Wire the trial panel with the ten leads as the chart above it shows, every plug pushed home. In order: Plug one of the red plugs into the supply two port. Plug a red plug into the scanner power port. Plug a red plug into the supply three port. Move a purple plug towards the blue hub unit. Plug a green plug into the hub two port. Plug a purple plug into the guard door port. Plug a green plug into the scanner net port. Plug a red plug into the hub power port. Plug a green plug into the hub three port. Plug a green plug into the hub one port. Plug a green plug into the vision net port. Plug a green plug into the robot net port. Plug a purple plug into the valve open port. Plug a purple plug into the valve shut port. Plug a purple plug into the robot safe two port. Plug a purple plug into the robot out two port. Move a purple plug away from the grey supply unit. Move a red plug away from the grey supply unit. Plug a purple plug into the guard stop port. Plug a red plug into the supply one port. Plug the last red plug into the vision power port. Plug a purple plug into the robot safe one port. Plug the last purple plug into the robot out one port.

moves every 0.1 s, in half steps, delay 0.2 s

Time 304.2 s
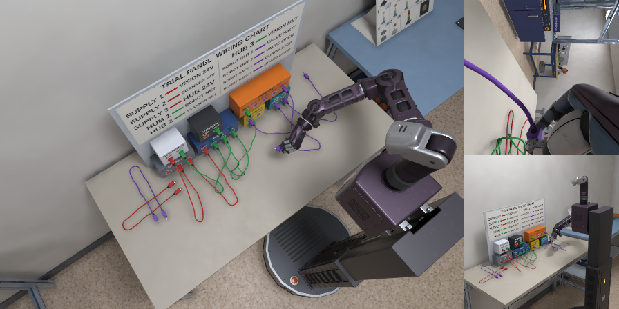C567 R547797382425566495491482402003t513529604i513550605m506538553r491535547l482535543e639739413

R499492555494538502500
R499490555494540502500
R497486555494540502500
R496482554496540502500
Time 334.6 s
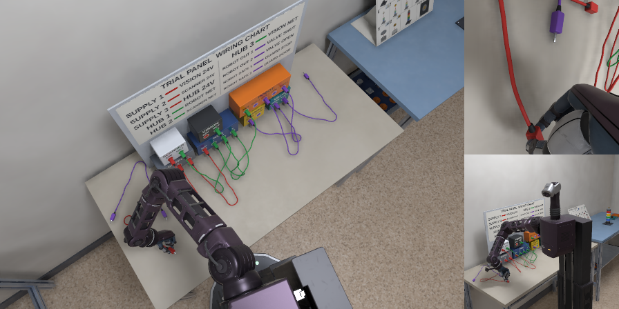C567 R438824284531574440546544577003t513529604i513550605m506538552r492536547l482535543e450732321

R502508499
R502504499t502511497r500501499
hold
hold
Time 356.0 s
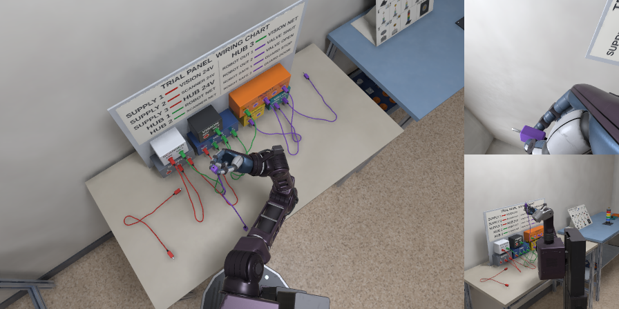C567 R493691322443446438425502567003t515528604i514549605m505538553r491536547l481535543e545781323

R567492559497538503500i504480491
R551494546499530503500
R534494531501520502500
R512496514500510500500
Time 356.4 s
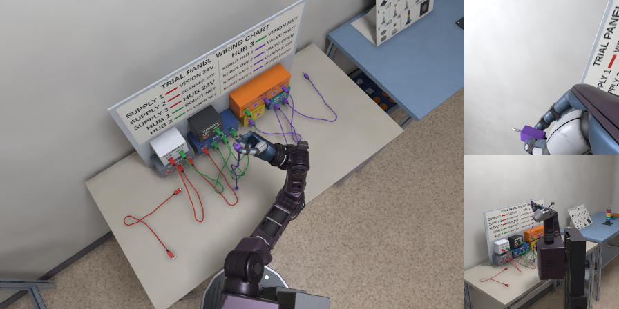C567 R506690336430444455446501584002t515528604i513549605m505538553r491536547l481535543e550780320

R502498504t501513496i503485495
Rt500508498i502491497
hold
hold
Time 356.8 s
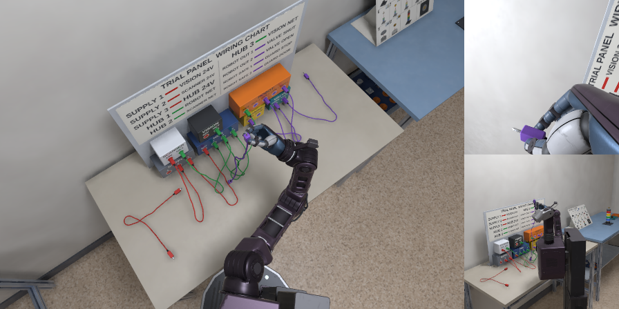C567 R510689339427444460451501587003t515528604i514549606m505538553r491536547l481535543e551780319

hold
hold
R497498497
hold
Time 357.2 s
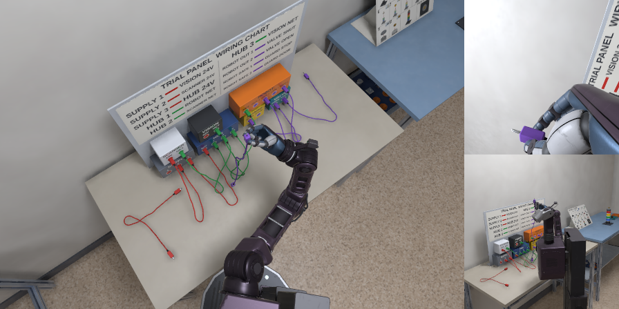C567 R510690339427444460451501587004t514527605i514549605m505538553r491536547l481535543e551780319

hold
hold
hold
hold
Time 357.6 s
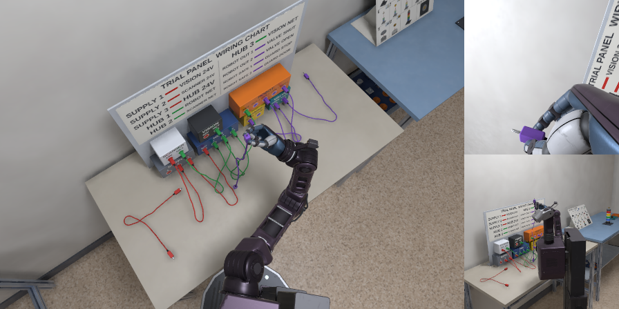C567 R510689339427444460451501587004t514527605i514549605m505538553r491536547l481535543e551780319

hold
hold
hold
hold
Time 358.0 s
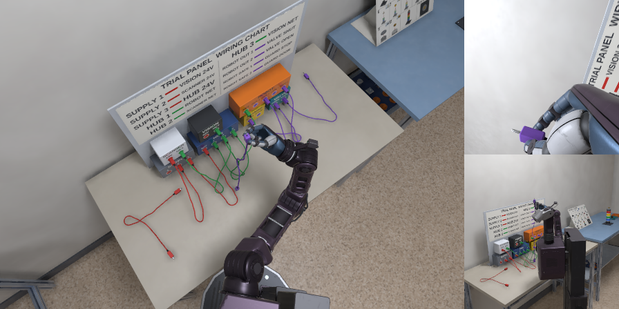C567 R510689339427444460451501587004t514527605i514549605m505538553r491536547l481535543e551780319

hold
hold
Rt502510497
hold
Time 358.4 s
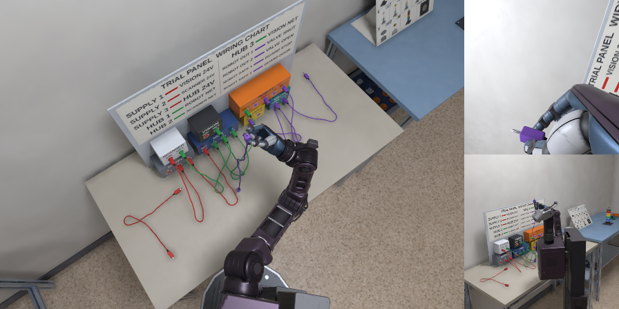C567 R510689339427444460451501587004t514527605i514549605m505538553r491536547l481535543e551780319

hold
hold
hold
hold
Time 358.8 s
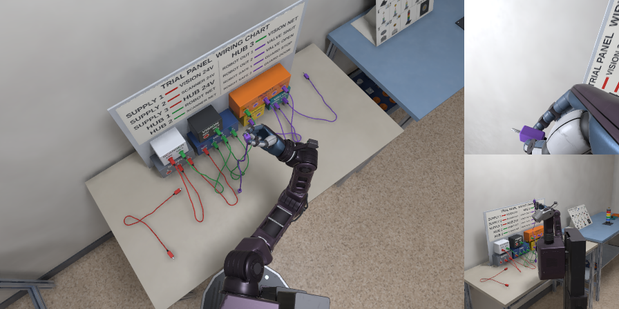C567 R510689339427444460451501587003t515527605i514549605m505538553r491536547l481535543e551780319

hold
hold
hold
hold
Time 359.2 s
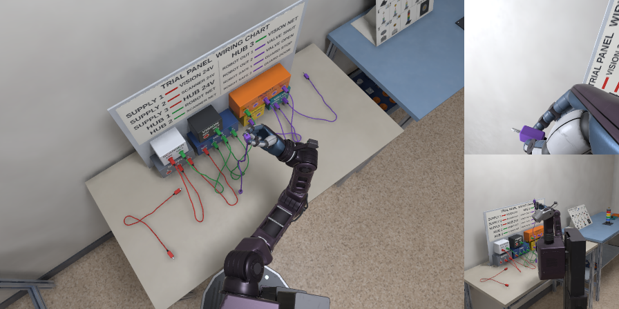C567 R510689339427444460451501587003t515527605i514549605m505538553r491536547l481535543e551780319

hold
hold
hold
hold
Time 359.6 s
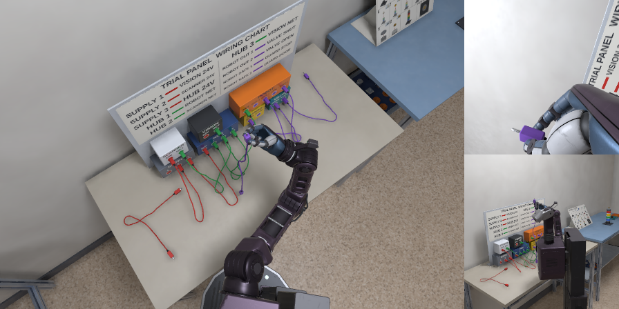C567 R510689339427444460451501587003t515527605i514549605m505538553r491536547l481535543e551780319

hold
hold
hold
hold
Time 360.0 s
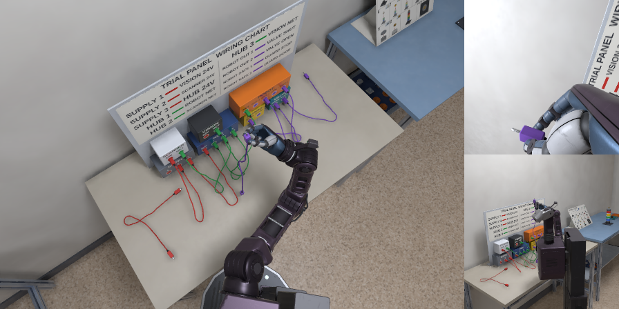C567 R510689339427444460451501587003t515527605i514549605m505538553r491536547l481535543e551780319

hold
hold
hold
hold
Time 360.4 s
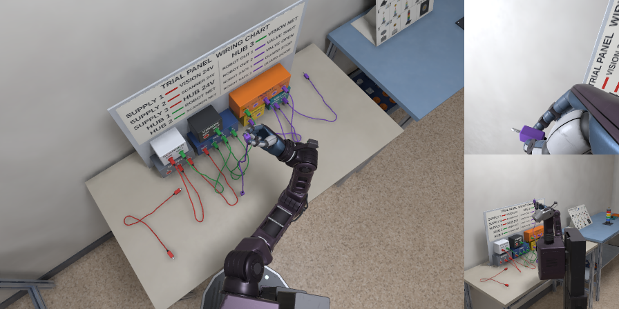C567 R510689339427444460451501587003t515527605i514549605m505538553r491536547l481535543e551780319

hold
hold
hold
hold
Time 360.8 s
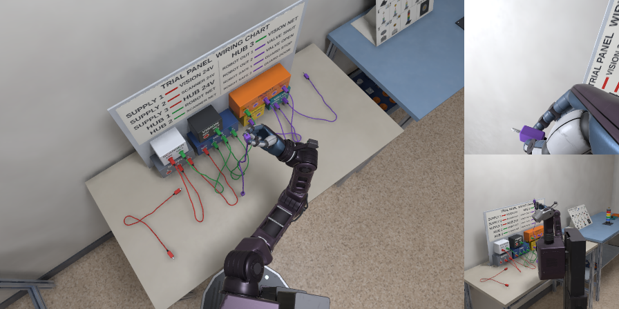C567 R510689339427444460451501587003t515527605i514549605m505538553r491536547l481535543e551780319

hold
hold
hold
R502514504
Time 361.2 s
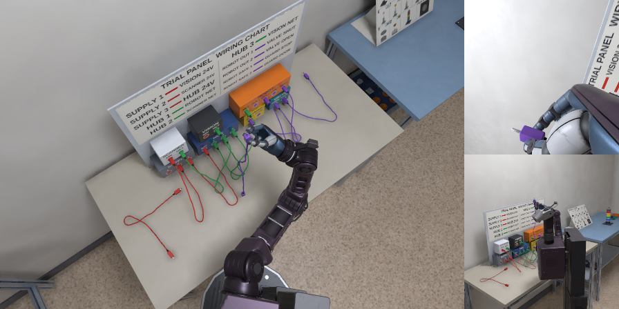C567 R510689339427444460451501587003t515527605i514549605m505538553r491536547l481535543e551780319

R507532512498502496500t501511497i501490497
R519558527497504493500t500511497
R526578537495506489500i501489496
R533592543495508489500t500511496i501488495
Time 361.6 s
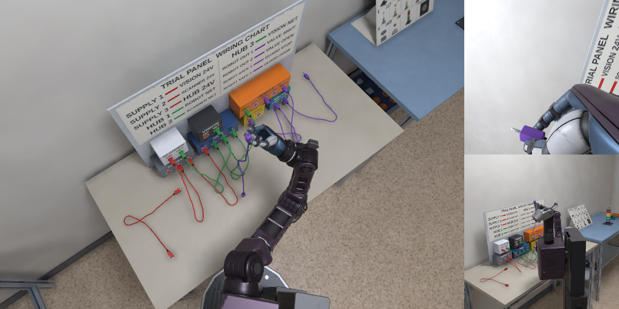C567 R511693341426445461452502588003t515528605i514549606m505538553r491536547l481535543e551782318

R536596546495510487500t501514495i502485494e523538450
R541584548494516485500t502516494i503484493e546518438
R553568550496524484500t501514495i502486495e547502446
R560550551496532484500t501510497i502490497
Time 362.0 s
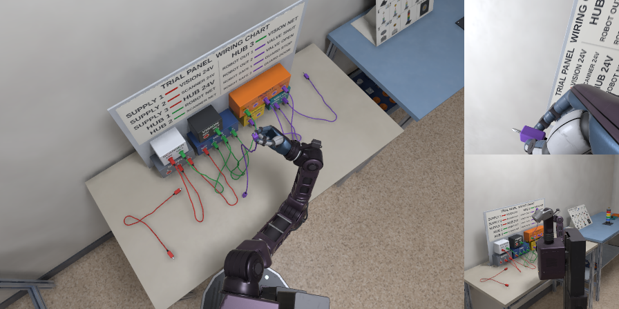C567 R519713352419450469459510591003t514528604i513549605m505538553r491536547l481535543e555791308

R563538554494538485500
R564532556494540485500t501512496i503487495
R566530555495540487500t501514495i503484493
R566530555495540487500t501517494i502482492
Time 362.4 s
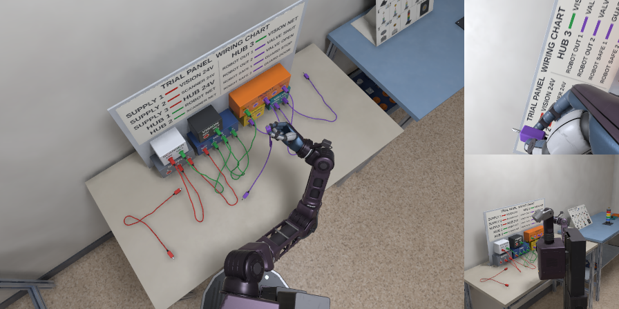C567 R529722362411457487479515597003t514528604i514550606m505538553r491536547l481535543e559790303

R563530554495540487500t502519492i502480491
R562532552496540484500t503522491i503479490
R558534548495540483500i504478490e507494495
R543542536492534480500t502522491
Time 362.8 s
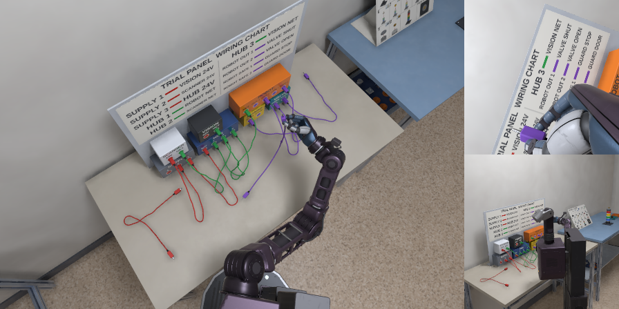C567 R544729375407467516510519598002t514528604i513549605m505538553r491536547l481535543e564787300

R524552522489530474500
R507562508487524469500
R499568498486520465500
R493570494486518465500t501516494i502484493
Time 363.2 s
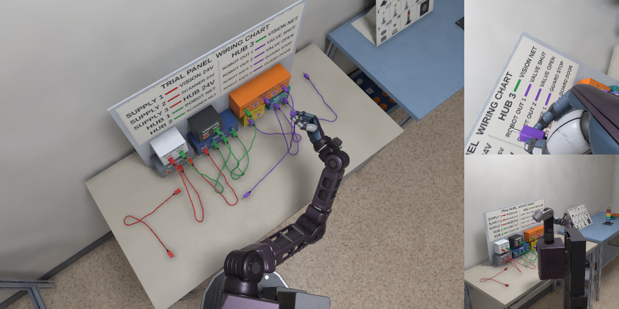C567 R551740382408484536533521592002t514528604i514549605m505538553r491536547l481535543e566788296

R491572495486518465500t501510497i501490496
R491570495486518465500
R493570494483518464500
R493570492483516464500e502510478
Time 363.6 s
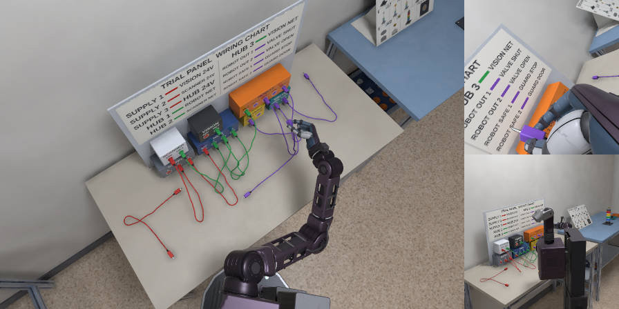C567 R550753382412506547547520586003t514528604i514549605m505538553r491536547l481535543e568789290

R491572493485516463500e487524490
R490572496486518465500e484528492
R488572498486518465500e489518489
R490570497484516466500e494512490
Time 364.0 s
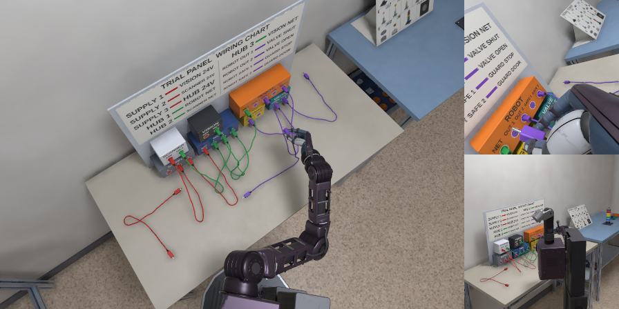C567 R549768381422532554561515578003t514527604i514549605m505538553r491536547l481535543e568792285

R490570502484516466500t500510497e492512497
R486570519485514469500e489510515
R479570539485512474500
R474568558485510480500t501512496i502488496
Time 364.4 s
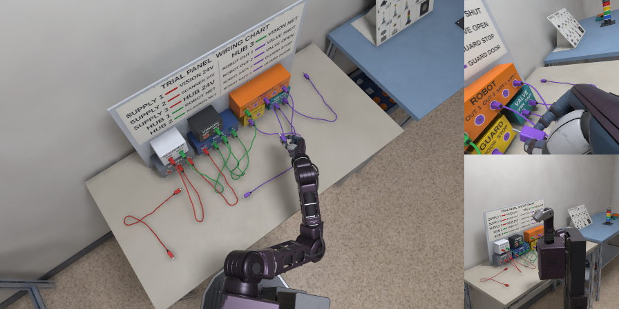C567 R548785382441556558573506568003t514527604i514549605m505538553r491536547l481535543e565796283

R472566570484508483500t501514495i502486495
R471566577485508485500t501516494i502484493
R471564577485506485500t502518493i503481492
R471564577486506486500t502520492i504479491
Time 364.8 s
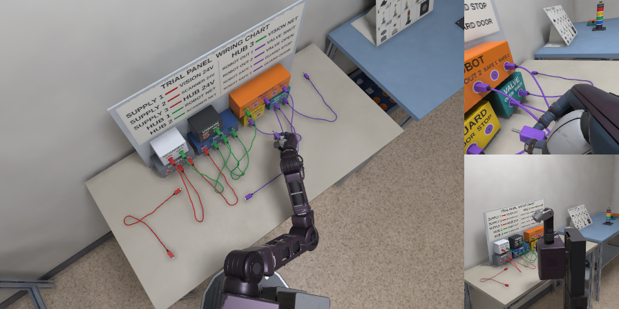C567 R544797393451567555577504564003t514528604i514549605m505538553r491536547l481535543e562797291

R472562574486506486500t502523491i504478490
R480558567489506489500
R488552555494504491500i504478489e464486549
R496546543t501523490i504476488e472488537
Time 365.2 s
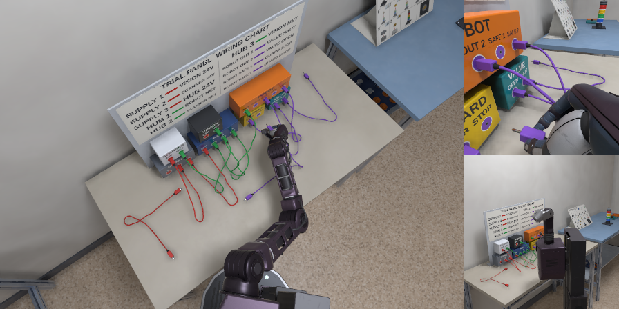C567 R539810408460576550579502561002t514528604i514549605m505538553r491536547l481535543e553795305

R501540534
R502532525500502500500
R500522517
Rt501520492i504480491
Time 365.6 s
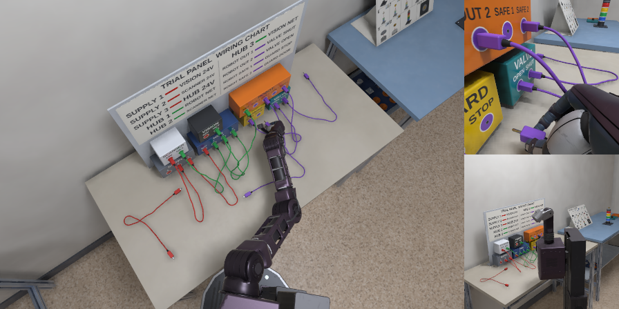C567 R539820417462578549580501560002t514528604i513549605m505538553r491536547l481535543e547793313

R498502501t500513496i502486495
Rt500511497i502488496
hold
hold
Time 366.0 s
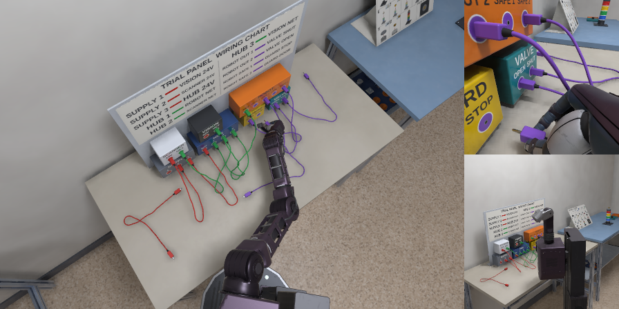C567 R539822418463578549581501559003t514528604i513549606m505538553r491536547l481535543e545793315

hold
R499498498
R500498500
hold
hold
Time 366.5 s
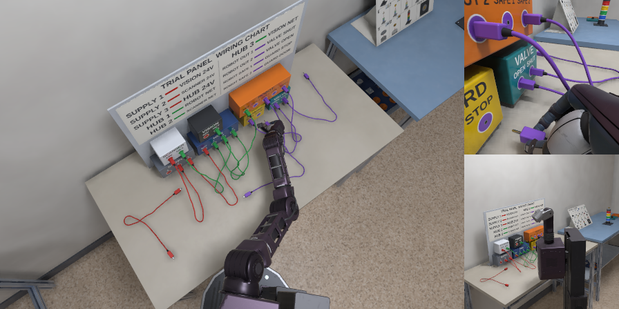C567 R539822418463578550581501559003t513527605i513549606m505538553r491536547l481535543e545793315

hold
R488496507
R478494515501502502500
R470494523
R471494525500504500500
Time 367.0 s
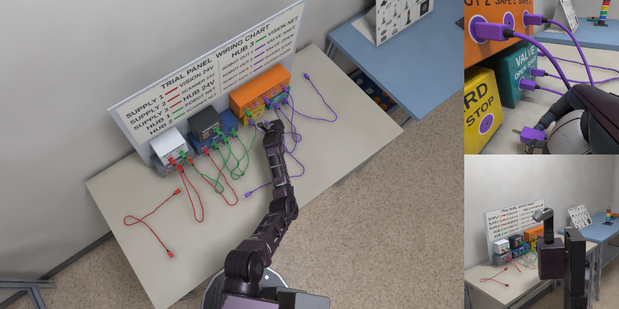C567 R538821420462578550581501559003t513527605i513549606m505538553r491536547l481535543e545793315

R477494522500504500500
R482496518
R487498512499504503500
R490498508497506503500
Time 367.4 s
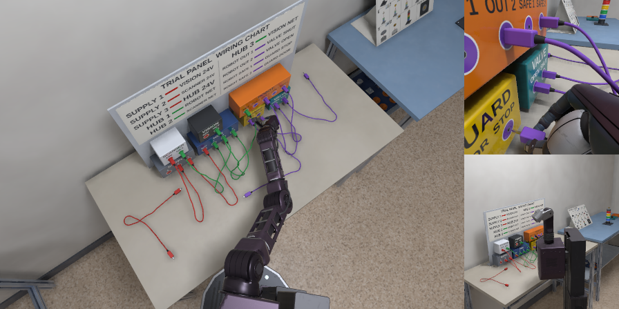C567 R533821425463578550582502557003t513527605i513549606m505538553r491536547l481535543e539790321

hold
Rt501513496i502486495
Rt503516495i503484494
Rt503518494i503482493
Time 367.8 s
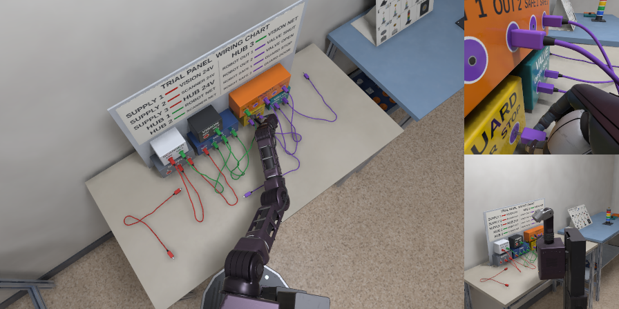C567 R533821426463578550584504555003t512527605i513549606m505538553r491536547l481535543e537789323

Rt504520492i504480491
R494500502499502503500t505528487i506473485
R490500508498508505500t505530486i506471484
R486500512495512509500
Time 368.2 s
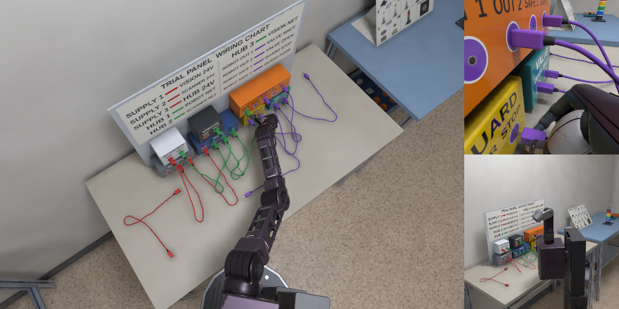C567 R533821426463578550584505554002t512528604i513548605m505538553r491536547l481535543e537789323

R485498515493516509500i506471484
R485498515494516511500t507530486
R482500518494516511500
R483500516495512509500t511529486
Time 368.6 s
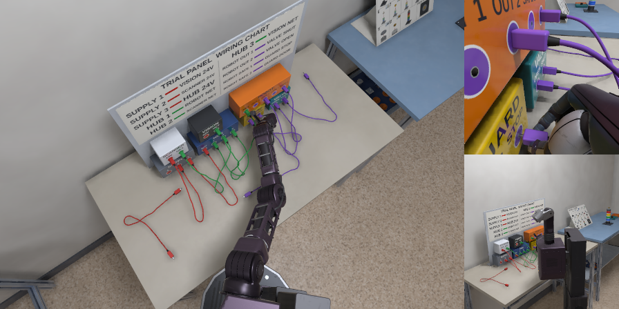C567 R532821428463578550588511547001t508529604i513548605m505538553r491536547l481535543e533787326

Rt514529486
hold
Rt517528487
hold
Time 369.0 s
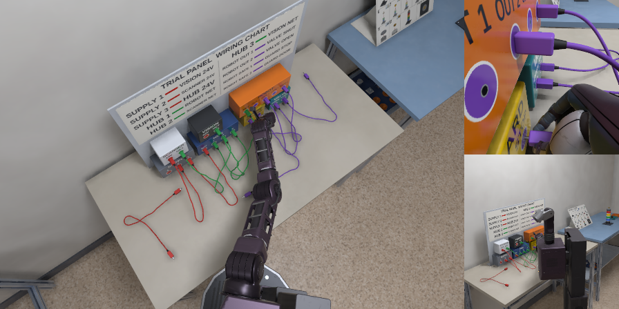C567 R531821429463578550590517540000t504530603i514548605m505538553r491536547l481535543e529784329

Rt514522491i504478489
R493500505t505508498i501492497
R498502501t500499500i500501500
R503502492503490501500t500497500i500503500
R508500484505480502500t500496500i500505500
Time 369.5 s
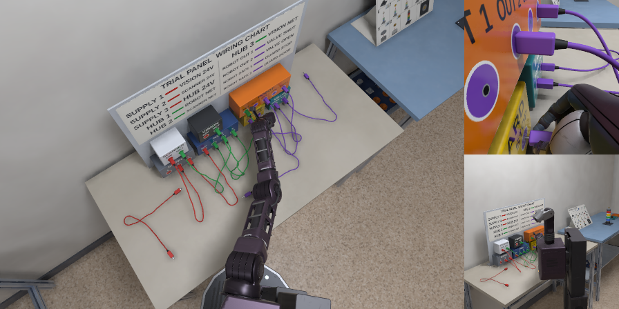C567 R531821429463578550590517540001t504530603i514549605m505538553r491536547l481535543e529784329

R511500480506472504500t504492500i499508499m500498503r500498502l501498502
R508498484507474506500t506494501i499507500m500499503r500499503l500499502
R503498490506482504500t506497501i499503500m500499506r500498506l501499505
Rt504499501m500500505l500499503
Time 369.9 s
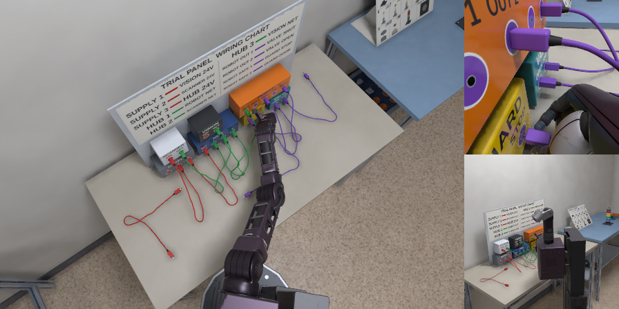C567 R531821427456576548585517550009t505524603i513554605m505537554r492536548l482535543e534787326

Rm500500502r500500503l500500502
Rm500500502r500500502l500500501
Rt501500500m500500502r500500502l500500501
Rl500500501
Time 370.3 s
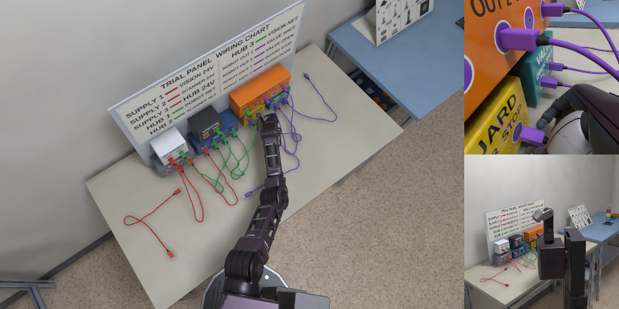C567 R532821426451574546580517557014t512521605i512558605m505536559r492534554l482533548e536788324

Rm500500502l500500501
R498500496504500494500
R497500497510500487500m500501501l501500501
R495502498517500482500
R495502498520498481500
R495500498517498484500
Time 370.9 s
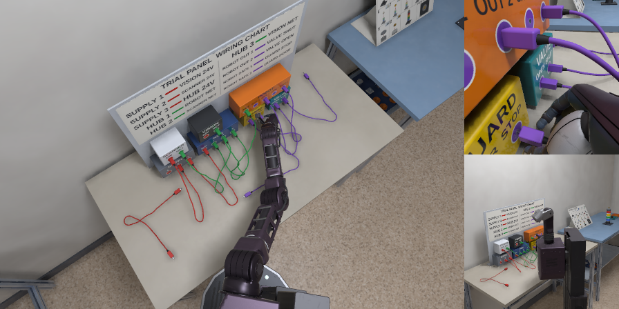C567 R532821426454575548581512558013t512521605i512558605m506536562r492534555l482533549e536789323

Rl500499501
R497498497503500497500
hold
Rt500506500i500495500
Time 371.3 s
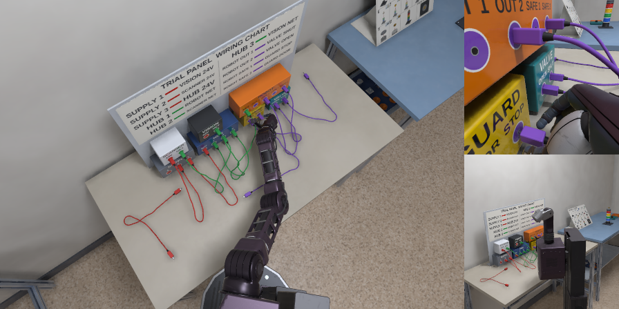C567 R532821427461573556581498559014t512521605i512558605m506537562r492534555l482533550e537793320

hold
Ri500495500
Rt500505500i500495500
Rt500505500i500495500
